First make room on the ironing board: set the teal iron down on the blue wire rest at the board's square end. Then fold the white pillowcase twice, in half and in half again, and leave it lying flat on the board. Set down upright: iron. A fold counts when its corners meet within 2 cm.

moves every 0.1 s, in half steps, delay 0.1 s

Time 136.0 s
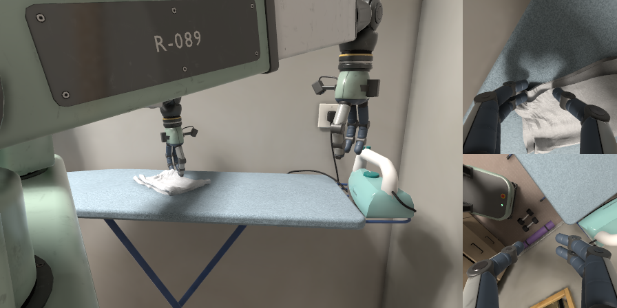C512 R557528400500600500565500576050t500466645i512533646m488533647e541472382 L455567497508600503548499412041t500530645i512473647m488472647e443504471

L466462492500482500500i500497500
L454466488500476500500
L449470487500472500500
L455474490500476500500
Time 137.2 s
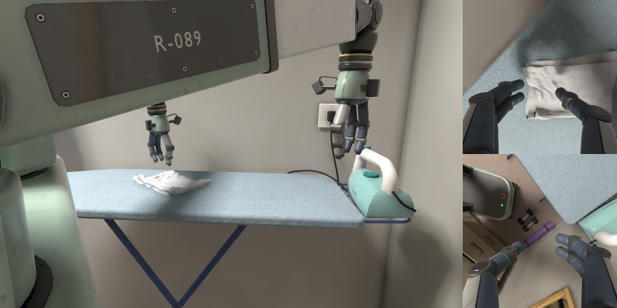C512 R557527400500600500565500576050t500466645i512533646m488533647e541472382 L444557494507600505565499424049t500534646i512467647m488467646e434497467

L485496486
L467496471
L446494450
L429494437
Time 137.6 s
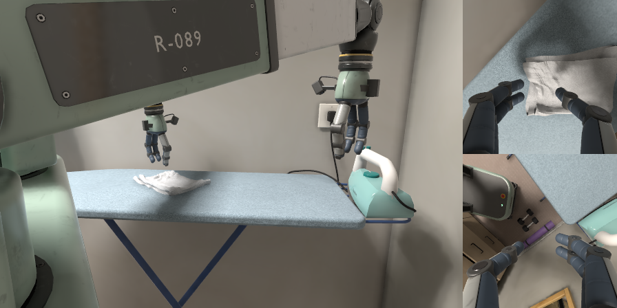C512 R557528400500600500565500576050t500466645i512533646m488533647e541472382 L441557492507600505565499424049t500534646i512467647m488467646e432497465

L420492429
L423492431
L435494441
L452496457
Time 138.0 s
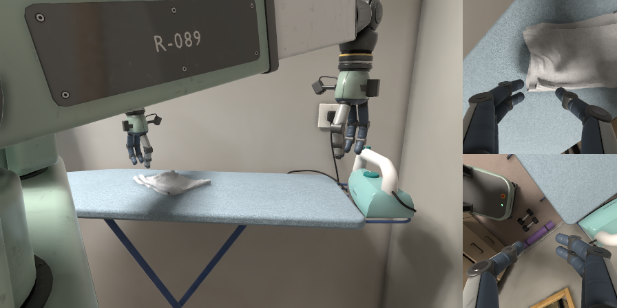C512 R557527400500600500565500576050t500466645i512533646m488533647e541472382 L427556480508600505565499424049t500534646i512467647m488467646e420496452

L472496473
hold
hold
hold
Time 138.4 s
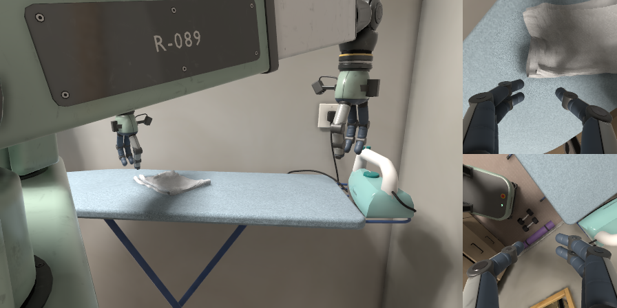C512 R557527400500600500565500576050t500466645i512533646m488533647e541472382 L424556477507600505565499424049t500534646i512467647m488467646e417496449

hold
L513508494494498500500
L527518487487498500500
L542528482480496502500
L549534478475494502500
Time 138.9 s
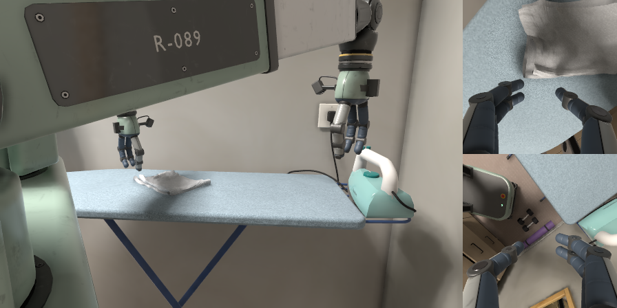C512 R557527400500600500565500576050t500466645i512533646m488533647e541472382 L427559476507600499566495425049t500534646i512467647m488467646e420498451

L544534481478494503500
L533534485484496501500
L518530492490498501500
L505526496
